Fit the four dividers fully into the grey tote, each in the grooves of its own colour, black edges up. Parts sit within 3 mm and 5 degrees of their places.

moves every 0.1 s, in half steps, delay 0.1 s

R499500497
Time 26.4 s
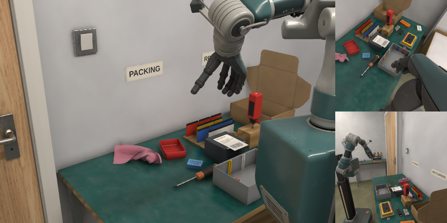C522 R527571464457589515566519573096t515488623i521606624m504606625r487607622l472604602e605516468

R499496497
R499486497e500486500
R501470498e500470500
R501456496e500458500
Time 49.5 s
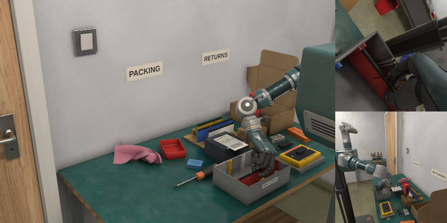C522 R578664518476595479572502430013t513533624i521561626m504561625r490540566l479539559e637578556

R499434497
R499412497
R497402497500502500500e518442508
R489408494497506501500
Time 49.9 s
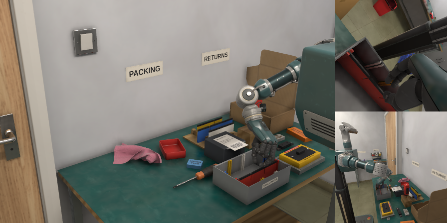C522 R578652518476595479571503430013t513533624i521561626m504561625r490540566l479539559e640571558

R475430492494514504500
R461456489489522507500
R449478489486528510500
R442488491486532510500
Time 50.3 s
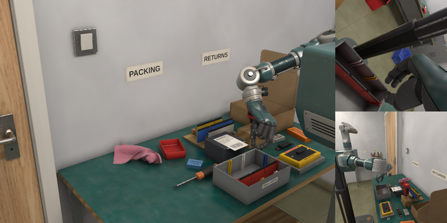C522 R573636516471593478565502424013t513533624i521561626m504561625r490540566l479539559e642564558

R439492492486534510500
R439492494488536511500
R439492499488536511500
R439488505488536511500
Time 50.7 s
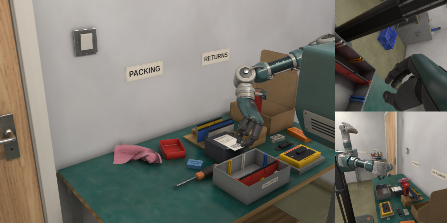C522 R560634515459588477544497410013t513533624i521561626m504561625r490540566l479539559e642568558

R440488509488536511500
R441488514489536509500
R444490517489536509500
R444488521489536509500
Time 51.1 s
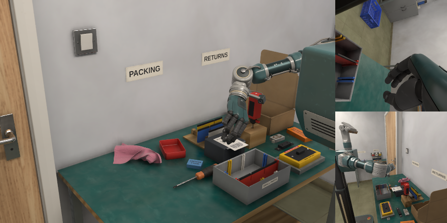C522 R547632518448583482520491402013t513533624i521561626m504561625r490540566l479539559e641572558

R447488526489536507500
R446488528491536508500
R449490532492536506500
R452490535490538505500
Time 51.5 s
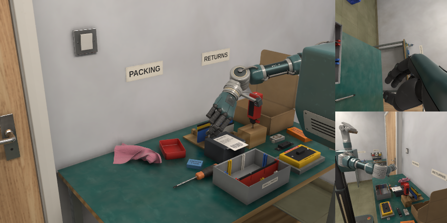C522 R535629524440579490495484402013t513533624i521561626m504561625r490540566l479539559e641575557

R455490540490538505500
R456492542492538506500
R459492545492536504500
R461492548492536504500
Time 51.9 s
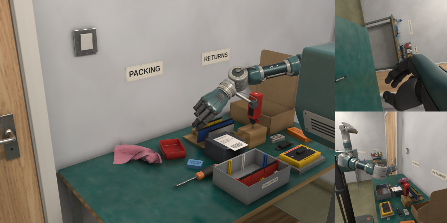C522 R525627533436577501469476408013t513533624i521561626m504561625r490540566l479539559e640576557

R464494551492538504500
R470496553491538503500
R473496554491538501500
R476496558493538502500
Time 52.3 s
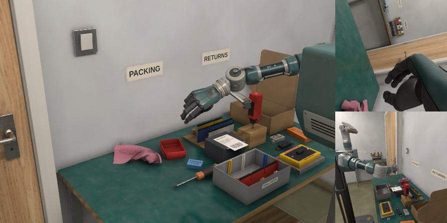C522 R518626545436576513447469421013t513533624i521561626m504561625r490540566l479539559e638575557

R478498558493538502500
R482500559493538502500
R487502559494538500500
R493502559494538500500
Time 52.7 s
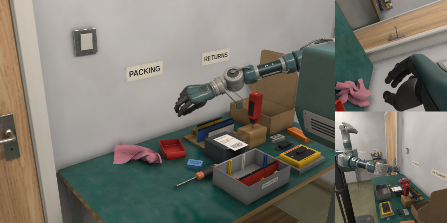C522 R513626558441576526428464441013t513533624i521561626m504561625r490540566l479539559e636571558

R497502560492538499500
R499504559492538497500
R503506560492538497500
R506506559494538498500
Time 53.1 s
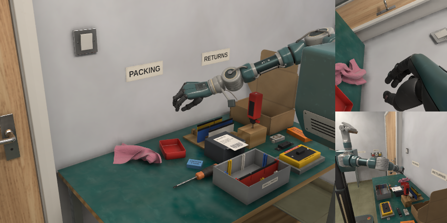C522 R513627572450579536415462465013t513533624i521561626m504561625r490540566l479539559e631562558

R512508559493538496500
R514508558493538496500
R519510557493538496500
R522512554495538496500
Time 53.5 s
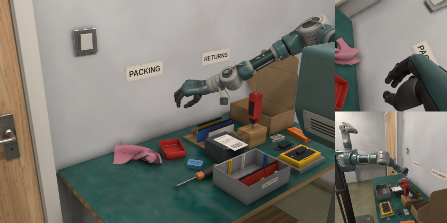C522 R515629585462582543408462492013t513533624i521561626m504561625r490540566l479539559e624553557

R525510551495538496500e475488494
R528512549493538496500e482500496
R533514547492538493500e486504497
R534514543494538494500e494506498
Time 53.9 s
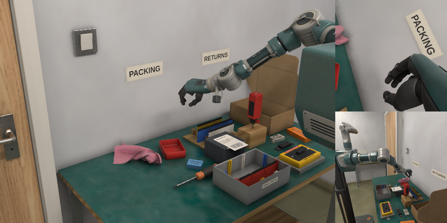C522 R521631597477585547408465519013t513533624i521561626m504561625r490540566l479539559e620550556

R537514540494538494500e496514501
R540514537492536493500e499516502
R542514533492536493500e501520503
R543514529492538493500e509528503
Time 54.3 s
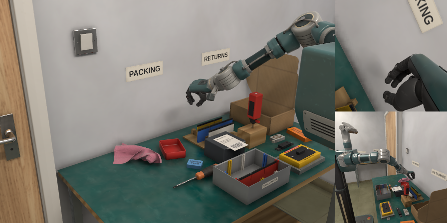C522 R530635607494589546416471545013t513533624i521561626m504561625r490540566l479539559e619552556

R546516526492538491500e511536504
R547516522492536491500e511536504
R545520517494532492500e504532501
R538528513494528492500e492526497
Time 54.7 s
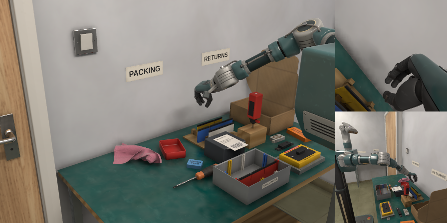C522 R540638613510591540430479568013t513533624i521561626m504561625r490540566l479539559e622558557

R525542506496520494500e480530496
R512550502499510497500
R504548499
R501530498
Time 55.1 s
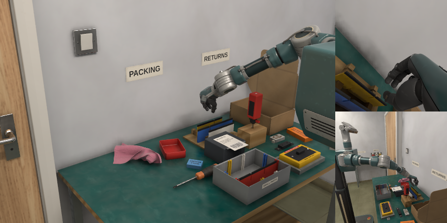C522 R546647615520592534440484578013t513533624i521561626m504561625r490540566l479539559e620564556

R499514497
R499504496
hold
hold
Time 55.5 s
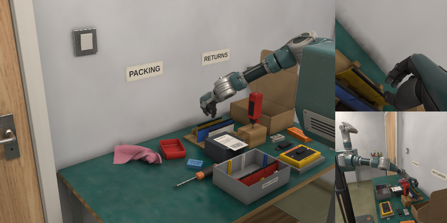C522 R546652615520592535440483578013t513533624i521561626m504561625r490540566l479539559e619567555

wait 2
R501504498
R501512498
R499522497
R499526497
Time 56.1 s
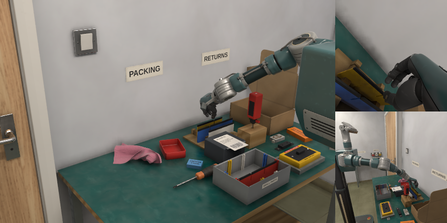C522 R546653615520592535440483578013t513533624i521561626m504561625r490540566l479539559e619568555

R499530497
R501530498
R501524498
R501516498
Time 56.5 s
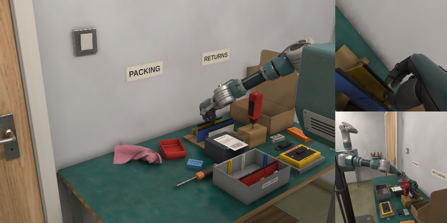C522 R546660615520592534440484578013t513533624i521561626m504561625r490540566l479539559e617573554

R499508497
hold
hold
hold
hold
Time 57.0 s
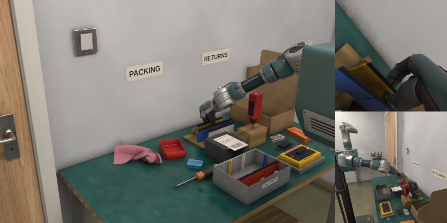C522 R546662615520592535440483578013t513533624i521561626m504561625r490540566l479539559e616575553

Rt500506500i500494500m500493500
Rt501509500m500492499
Ri500492499m500492498
R501498496
Rt501505499m501495497
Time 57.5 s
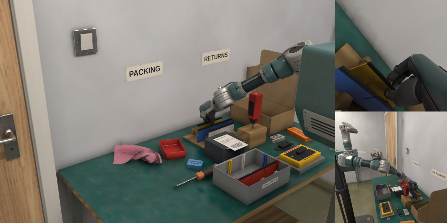C522 R546662615520592535440483578001t514539624i521555625m504555625r490540566l479539559e616575554

Rt501507498i499496498m501493496
Rt502509496m501491495
Rt502511496i498496498m501490495
Rt502512494i499495497m501489494
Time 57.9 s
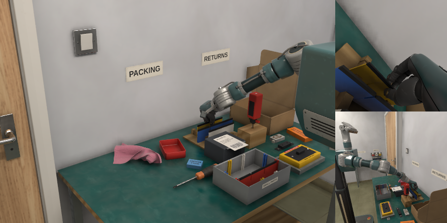C522 R546662615520592535440483578000t514539625i521553625m504553624r490540566l479539559e616575554

Rt503515494i499494497
hold
hold
R499482497
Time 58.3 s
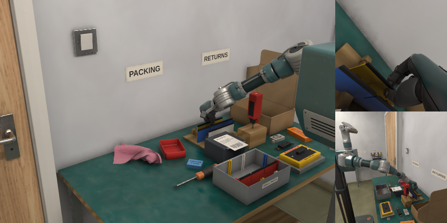C522 R546662615520592535440484578000t515538624i520552623m506552623r490540566l479539559e616575554

R499464497
R501434498t500505500i502500501m498501501
R501416496t501508500i502498501
R502410488500498500500t501510499i501496500m498502502e528440511
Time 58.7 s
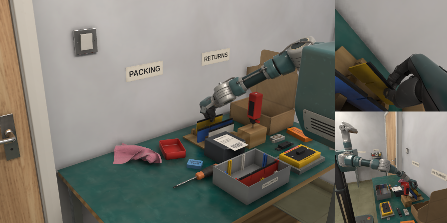C522 R546655615520592535440483578000t515538624i520553624m505551623r490540566l479539559e619570555

R504422476498492499500t501512497i501494498m498500500e528440510
R508448456499482497500t501513495i500493497m499498498
R514472439499472497500t501513493i499495497m500495496
R519494426499466497500
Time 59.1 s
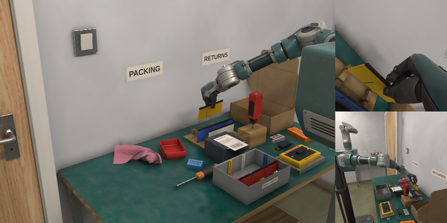C522 R547639611517592536435484574000t516541625i523554625m502555625r490540566l479539559e626558557

R518498422501464498500
R515502417501462496500e544488502
R515500418499462496500e544484500
R515500418499464497500e549496499
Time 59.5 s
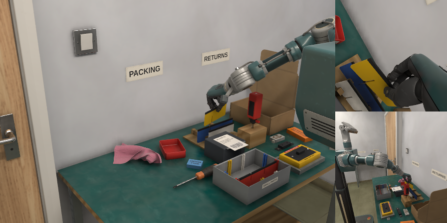C522 R551638595510591540418485555000t516541623i521555625m502554623r490540566l479539559e638555559

R519502420499464497500e553510499
R519502420499464497500e547512497
R519502420499464497500e539500496
R517500419499462496500e531492496
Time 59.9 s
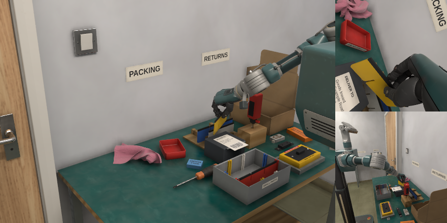C522 R554638579501591541406487531000t516541623i521555625m502554623r490540566l479539559e648555558

R514500420499462496500
R516502421499464497500
R516500421499464497500
R519500420499464497500e529500495
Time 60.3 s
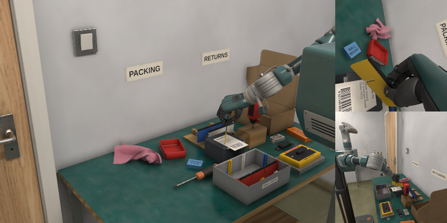C522 R557639563492591540401489505000t516541623i521555625m502554623r490540566l479539559e654554557

R516500421499462497500e523500495
R518502422499462497500
R516500421501464496500
R516500421501464496500
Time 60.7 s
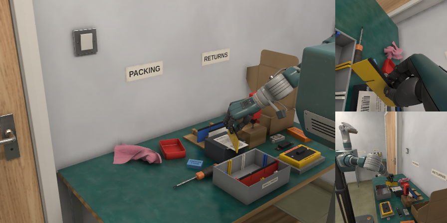C522 R561639546483592537403491478000t516541623i521555625m502554623r490540566l479539559e659554556

R516500421499464496500
R516502421499462497500
R515502423499464497500
R515506431499468497500
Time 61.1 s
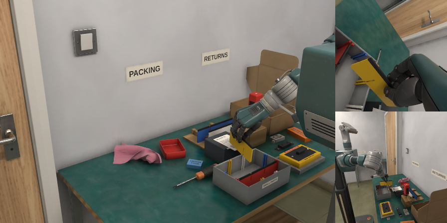C522 R564639530476592532412493453000t516541623i521555625m502554623r490540566l479539559e658551556

R511510442499474497500
R507514460499482497500
R503514478501490498500
R501510492
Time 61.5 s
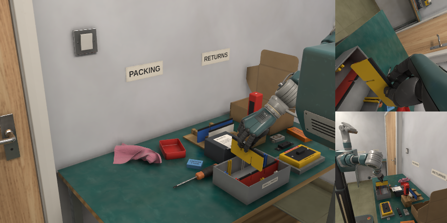C522 R566641518472592526423494437000t516541623i521555625m502554623r490540566l479539559e654550557

hold
hold
hold
R499506497499496502500
R498516499499492502500
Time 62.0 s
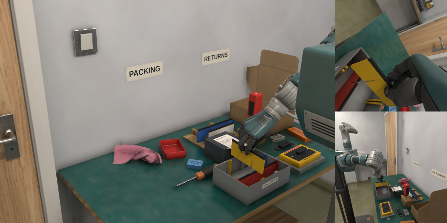C522 R566643517472592526424495436000t516541623i521555625m502554623r490540566l479539559e653551557

R499520502499490502500
R497520501499492502500
R498518499
R499512496499498502500
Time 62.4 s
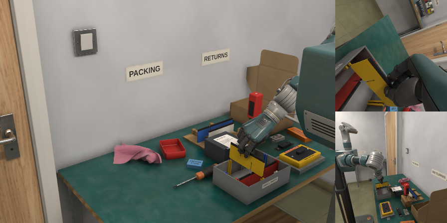C522 R566646518469592524428493431000t516541623i521555625m502554623r490540566l479539559e653553558

R499508496
R502506494
R502506494
R502508494
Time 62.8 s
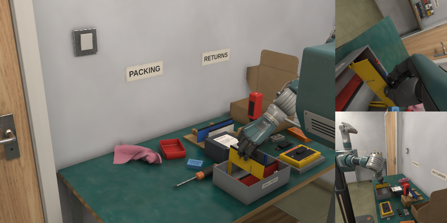C522 R566649518468592523428492431000t516541623i521555625m502554623r490540566l479539559e653556558

R499512496499500497500
R498514499
R498514499497500497500
R497514501497500497500
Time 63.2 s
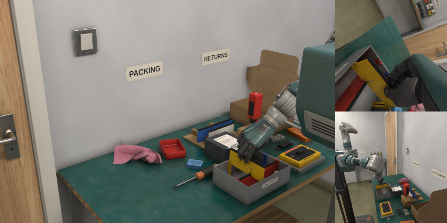C522 R566651517469592522428493431000t516541623i521555625m502554623r490540566l479539559e653558558

R498510499
R499504497498500499500
hold
hold
